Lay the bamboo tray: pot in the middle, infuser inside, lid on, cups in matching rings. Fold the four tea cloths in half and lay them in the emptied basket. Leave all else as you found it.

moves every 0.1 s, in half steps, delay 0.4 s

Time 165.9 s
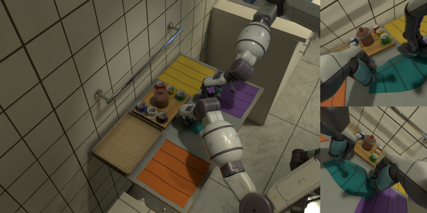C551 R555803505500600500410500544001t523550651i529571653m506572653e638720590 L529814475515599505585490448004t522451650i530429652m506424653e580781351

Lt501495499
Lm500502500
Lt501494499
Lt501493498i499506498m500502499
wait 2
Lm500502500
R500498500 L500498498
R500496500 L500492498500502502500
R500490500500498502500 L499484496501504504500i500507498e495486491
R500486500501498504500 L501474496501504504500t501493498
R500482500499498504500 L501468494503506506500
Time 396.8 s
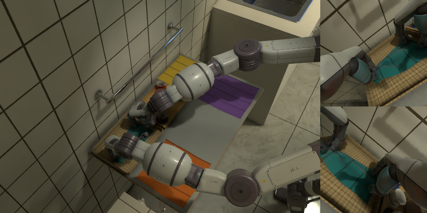C551 R465816470500600500409500541035t521530653i530585655m506586654e590738512 L441812428500600500577500437000t522450651i529430654m506431654e563762365

Rt500500499
hold
L498502500
R500502500
L500502500
Rt501500500 L500502500
Rm500499500
Rt501499500
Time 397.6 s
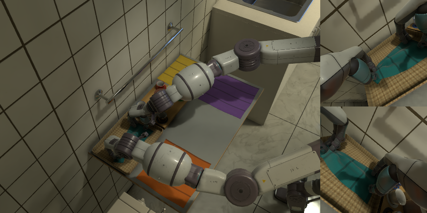C551 R465816470500600500409500541035t521530653i530585655m506586654e590738512 L441812428500600500578500437000t522450651i529430654m506431654e563762365

L502502498
L504502497
Ri501501500 L507502493500502500500
L511500490
L511500490500502500500
L511502490
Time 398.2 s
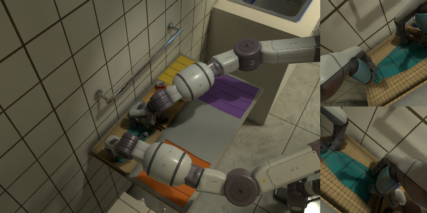C551 R465816470500600500409500541035t522530653i530585655m506585654e590738512 L441812428500600500578500437000t522450651i529430654m506431654e563762365

Rt500500501 L509502493
L507502493
Ri499500500m500501500 L503502495500502500500
L502502498
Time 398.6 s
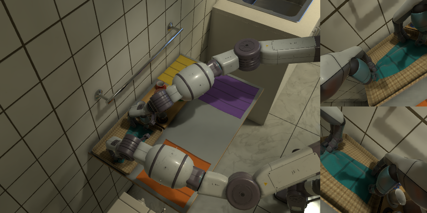C551 R465816470500600500409500541035t522530653i530586655m506585654e590738512 L443812426500600500577500436000t522450651i529430654m506431654e565763362

hold
L500500500
hold
Rt500500499
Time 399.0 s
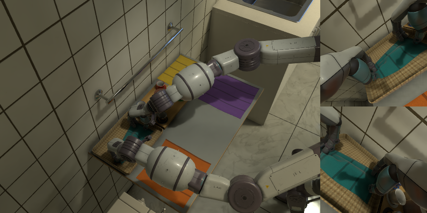C551 R465816470500600500409500541035t522530654i530586655m506585654e590738512 L445812424500600500577500436000t522450651i529430654m506431654e566764360

hold
Lt500495499i500505499m500501500
L498500500t500502500i500501500m500498500
L498500502t499510502i501495501m500493501
L498502502t499511502i501494501m500493501
hold
Rm500499500 Lt500503500i500498500m500498500
Rt500500501
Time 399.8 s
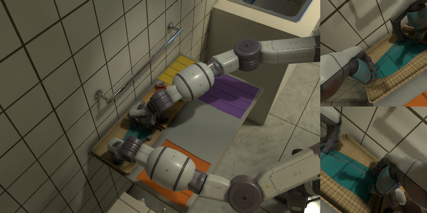C551 R465816470500600500409500541035t521530653i530586655m506586654e590738512 L445812424500600500576500436000t522451652i529430654m506430654e566764360

hold
L498500500t500502500i500498500m500498500
hold
Rm500501500 Li500498500
Lm500499500
Lt500503500i500497500m500497500
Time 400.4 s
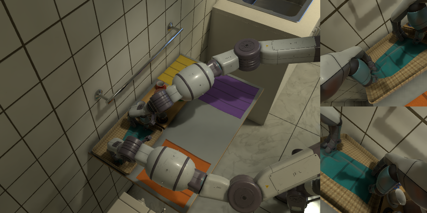C551 R465816470500600500409500541035t521530653i530586655m506585654e590738512 L445812425500600500576500436015t521460653i530424655m506424655e566764360

L498500502
hold
Rt500499499
Lt501503500i500497500m500497500
L498502500
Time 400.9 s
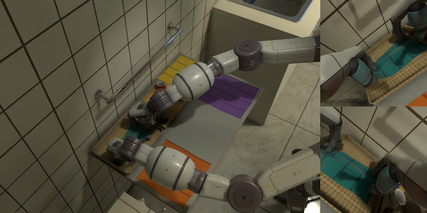C551 R465816470500600500409500541035t521530654i530586655m506586654e590738512 L444812425500600500576500436020t521462653i530422655m506421655e566764360

hold
Lt500501500
Rt500503500i500497500m500499500 Lt500503500i500497500m500498500
Rt501507499i500495499m500498499
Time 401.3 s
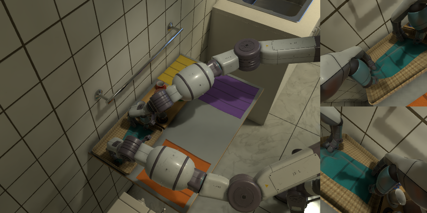C551 R465816470500600500409500541035t521530653i530586655m506586654e590738512 L444812425500600500576500435025t521465653i530419655m506419655e565764360

Rt501508499i500495499 L498500500m500498500
Rt500505499m500498500
Rt500501500i500499500 Lt500502500i500499500m500498500
Rt500498501
